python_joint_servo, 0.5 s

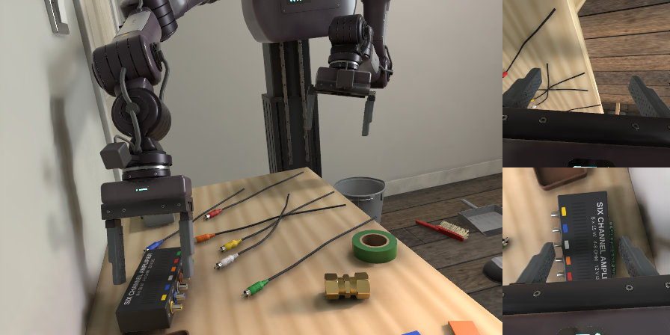R joints 65 40 -74 37 -49 -12 -89, 686 -460 38, 41 -10 -91, -23 -97 0, 80. L joints -5 0 -38 118 -4 -90 26, 388 -59 109, 28 -29 -91, 31 93 -20, 110. Torso joints 770. Camera 1155 -406 317, -93 18 -32, 23 97 -11
right.servo_j([1.140, 0.706, -1.296, 0.649, -0.855, -0.210, -1.555])
right.gripper.move(0.080)
left.servo_j([-0.084, -0.006, -0.671, 2.060, -0.078, -1.579, 0.449])
left.gripper.move(0.110)
torso.move(0.770)

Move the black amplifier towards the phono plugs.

right.servo_j([1.143, 0.702, -1.296, 0.641, -0.859, -0.208, -1.557])
right.gripper.move(0.040)
left.servo_j([-0.096, -0.034, -0.614, 2.054, -0.301, -1.580, 0.088])
